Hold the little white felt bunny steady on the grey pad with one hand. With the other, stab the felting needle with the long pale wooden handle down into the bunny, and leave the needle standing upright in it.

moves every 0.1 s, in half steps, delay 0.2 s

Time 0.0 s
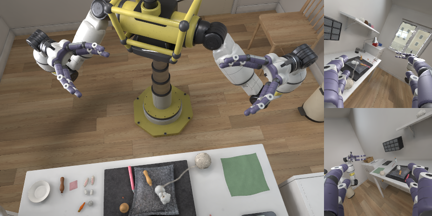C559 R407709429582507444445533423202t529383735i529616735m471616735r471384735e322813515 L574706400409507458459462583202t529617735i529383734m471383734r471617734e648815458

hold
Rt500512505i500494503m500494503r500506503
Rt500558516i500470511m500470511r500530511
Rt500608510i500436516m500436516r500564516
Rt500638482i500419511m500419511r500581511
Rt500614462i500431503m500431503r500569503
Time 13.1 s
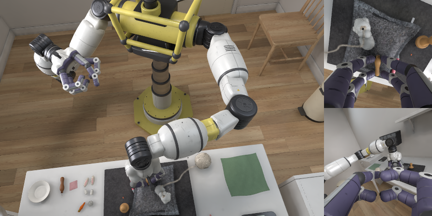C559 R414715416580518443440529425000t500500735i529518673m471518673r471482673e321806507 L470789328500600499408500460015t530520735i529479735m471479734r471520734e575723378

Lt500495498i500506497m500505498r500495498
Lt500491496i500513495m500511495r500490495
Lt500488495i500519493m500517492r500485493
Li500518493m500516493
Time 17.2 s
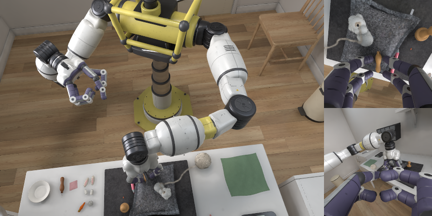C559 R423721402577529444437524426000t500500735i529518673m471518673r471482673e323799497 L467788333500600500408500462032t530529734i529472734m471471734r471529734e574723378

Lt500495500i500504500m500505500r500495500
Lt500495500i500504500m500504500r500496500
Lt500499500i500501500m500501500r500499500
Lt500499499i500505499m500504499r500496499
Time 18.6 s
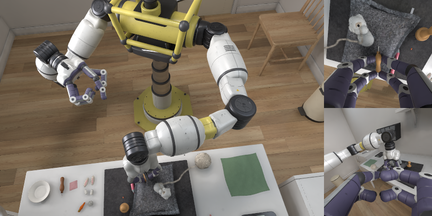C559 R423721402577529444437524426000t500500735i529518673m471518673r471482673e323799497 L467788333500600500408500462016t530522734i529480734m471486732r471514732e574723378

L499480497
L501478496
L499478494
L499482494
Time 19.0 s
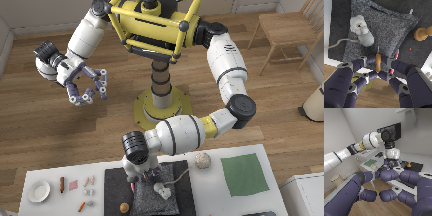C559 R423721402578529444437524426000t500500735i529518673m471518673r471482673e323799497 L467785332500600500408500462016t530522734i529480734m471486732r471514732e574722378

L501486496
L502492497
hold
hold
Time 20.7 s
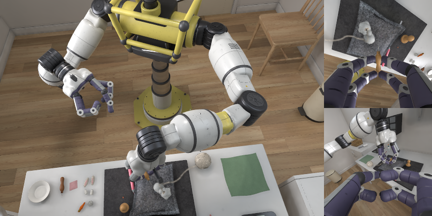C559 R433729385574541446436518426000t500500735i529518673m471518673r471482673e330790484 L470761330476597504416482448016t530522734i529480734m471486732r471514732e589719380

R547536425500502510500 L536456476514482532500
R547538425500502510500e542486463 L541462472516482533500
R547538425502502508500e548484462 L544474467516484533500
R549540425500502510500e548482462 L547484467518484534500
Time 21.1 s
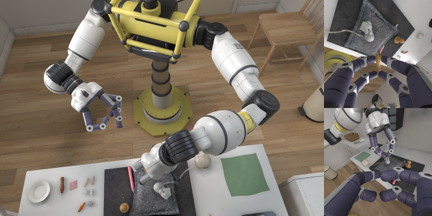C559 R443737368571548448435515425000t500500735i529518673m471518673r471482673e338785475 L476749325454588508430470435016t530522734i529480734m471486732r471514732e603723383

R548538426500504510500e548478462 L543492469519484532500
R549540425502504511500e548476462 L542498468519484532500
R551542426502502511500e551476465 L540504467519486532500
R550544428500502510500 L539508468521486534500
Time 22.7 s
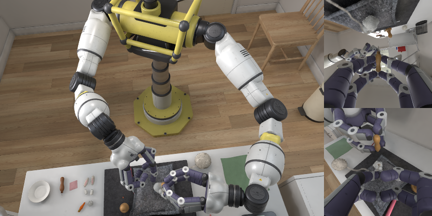C559 R478771319554572456435502424000t500500735i529518673m471518673r471482673e381759449 L497751306402508518481487403016t530522734i529480734m471486732r471514732e626765398

R508510491501500506500 L497512501511500515500e495524507
R508504496 L499506502506500509500
hold
L497502501
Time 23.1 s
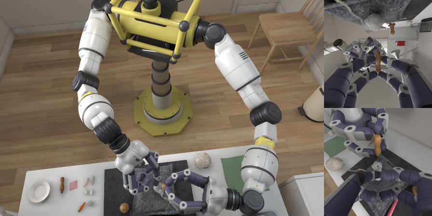C559 R481773316551574457435500424000t500500735i529518673m471518673r471482673e385756448 L497753306402492518483496402016t530522734i529480734m471486732r471514732e625771400

hold
hold
R504504498 L500502500503500499500
R506510495 L500504500
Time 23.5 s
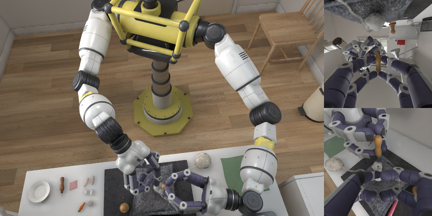C559 R481773316551574456435500424000t500500735i529518673m471518673r471482673e385757448 L497753306402492518483496402016t530522734i529480734m471486732r471514732e625771400

R509516494 L500506500
R506520495 L500508500
R502520497 L500508500503500499500
R500516500 L500508500
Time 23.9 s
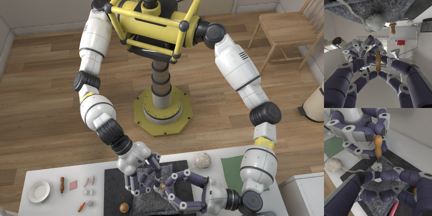C559 R482776315551574456435500424000t500500735i529518673m471518673r471482673e387757448 L497754306402491517483497402016t530522734i529480734m471486732r471514732e625772400

R499512502 L500506500
R500508500
L500502500
Rt499500500
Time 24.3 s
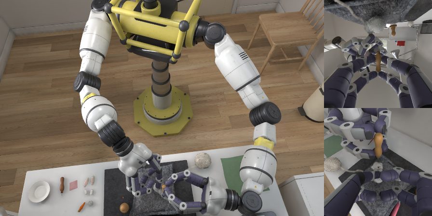C559 R483779315551574456435500424000t501500735i529518673m471518673r471482673e386759448 L497756306402491517483498402016t530522734i529480734m471486732r471514732e625772400

R498502499
hold
Rt499499500
R500502500
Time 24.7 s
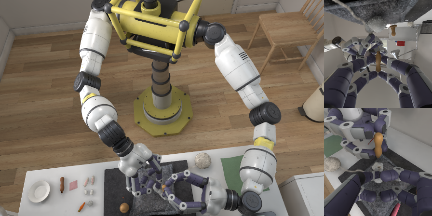C559 R483779315551574456435500424000t500501735i529518673m471518673r471482673e386759448 L497756306402491517483498402016t530522734i529480734m471486732r471514732e625772400

L497506501
Rt500499500 L497514501
L497518501
L500514500502500501500
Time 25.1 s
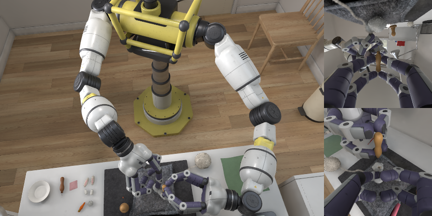C559 R483779315551574456435500424000t500500735i529518673m471518673r471482673e386759448 L497757306402492517483498402016t530522734i529480734m471486732r471514732e624773400

L500514500
L500516500
L500516500
L500510500
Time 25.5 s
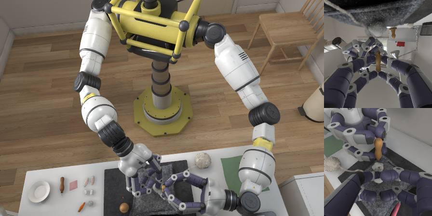C559 R482779315551574456435500424000t500500734i529518673m471518673r471482673e386759448 L497760306402491517483499401016t530522734i529480734m471486732r471514732e624774401

hold
Rt500498501 L500502500
hold
hold
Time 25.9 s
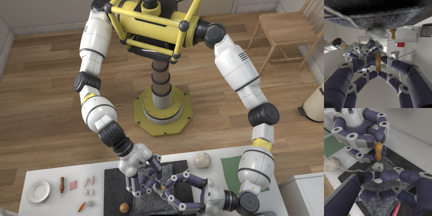C559 R483779315551574456435500424000t500500734i529518673m471518673r471482673e386759448 L497762306402491517483499401016t530522734i529480734m471486732r471514732e624775401

L500506500
L500512500
L498518499t500495498i500505499
Rt500499500 L498518499
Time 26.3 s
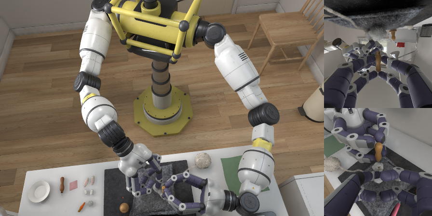C559 R482779315551574456435500424000t500499735i529518673m471518673r471482673e386759448 L497762306402491517483499401016t530522734i529480734m471486732r471514732e624775401

L500514500
L500510500i500507498m500501500r500499500
Rt499500501 L500506500
hold
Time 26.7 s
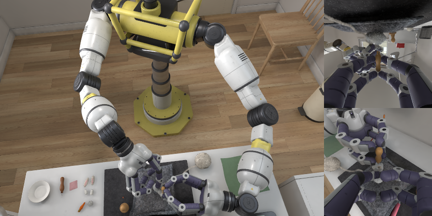C559 R483779315551574456435500424000t500499734i529518673m471518673r471482673e386759448 L496766306402491517483499401016t530521734i529480735m471486732r471514732e623776401

hold
hold
Lt500498499i500503499
Rt500499500 Lt500499500i500501500
Lt500502500i500498500m500498500r500502500
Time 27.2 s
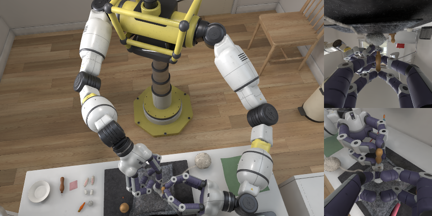C559 R483779315551574456435500424000t500500735i529518673m471518673r471482673e386759448 L496766306402491517483499401016t530522734i529480735m471487732r471513732e623776401

Lt500504500i500496500m500495500r500505500
Lt500509500i500490500m500487501r500513501
Lt500507501i500492500m500487502r500513502
Rt500499500 Lt500503500m500490502r500510502
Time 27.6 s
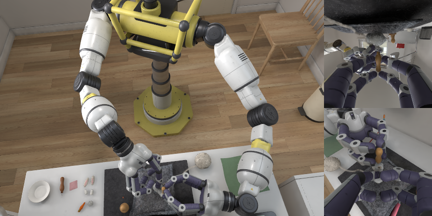C559 R483779315551574456435500424000t500500735i529518673m471518673r471482673e386759448 L496766306402491517483499401031t530529734i529473735m471478733r471521733e623776401

Lm500495501r500505501
R500500500 Lr500503501
R500496500 Lm500498500r500502500
R500492500 L503500499
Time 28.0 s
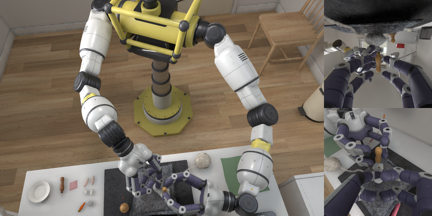C559 R483779315551574456435500424000t500500735i529518673m471518673r471482673e386759448 L496766306402491517483499401034t530530734i529470735m471472734r471528734e623776401

R499488502 L508500498
R493484507 L519500496t500502500i500498499m500497500r500503500
R483480515t500501500e483504503 L531498494
R472474522e472508505 L545494492t500504500i500495500m500495500r500505500
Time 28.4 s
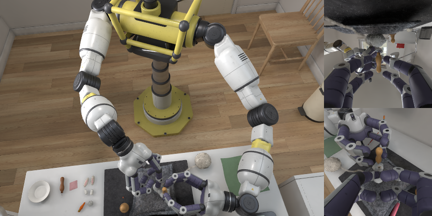C559 R482777316551574456434500425000t500499735i529518673m471518673r471482673e385758448 L498766306402491517483499402035t530530734i529470735m471470734r471530734e624776401

R465468529e461506507 L556490490
R459462535e455502508 L563484490t500505500i500495500m500495500r500505500
R457456538e455498508 L565474487
R459456535e461492507 L561468489t500505500i500495500m500496500r500504500
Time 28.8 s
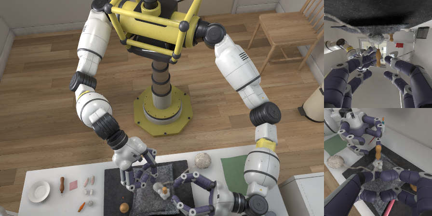C559 R475770322550574455434499425000t500500735i529518673m471518673r471482673e377760450 L510764304402491517483499401045t530535734i529465734m471465734r471535734e627774402

R464458531e469490506 L553468490i500497500r500503500
R471464524 L542472492
R481474516 L528480495
R490488508 L515490496
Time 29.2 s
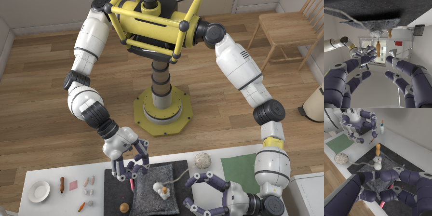C559 R467761329551574455434499425000t500500735i529518673m471518673r471482673e369759452 L522758302402491517483499401054t530540734i529461734m471461734r471539734e630769403

L504496498
hold
hold
L500500500
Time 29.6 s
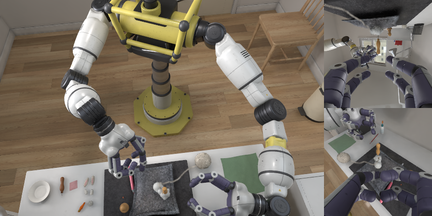C559 R465759330551574456434500424000t500500735i529518673m471518673r471482673e368758452 L524756301402491517483499401054t530540734i529461734m471461734r471540734e630769402

hold
hold
hold
hold
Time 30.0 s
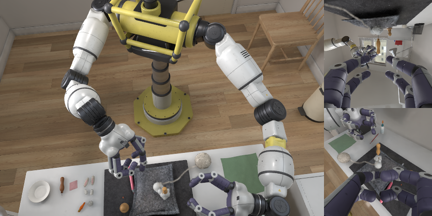C559 R466759330551574456435500424000t500500735i529518673m471518673r471482673e368758452 L524756301402491517483499401054t530540734i529461734m471461734r471540734e630769402

hold
hold
hold
hold
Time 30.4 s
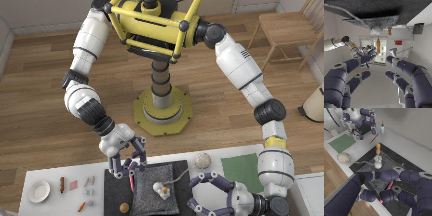C559 R466759330551574456435500424000t500500735i529518673m471518673r471482673e368758452 L524756301402491517483499401054t530540734i529461734m471461734r471540734e630769402

done
